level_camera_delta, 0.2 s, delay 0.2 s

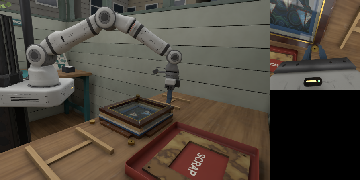R 195 253 779, 1 100 0, 34 -1 94, 25. Base. Camera 351, 1 26 97, 100 -5 0

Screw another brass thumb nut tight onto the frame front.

R508505496500500500475 B500500500
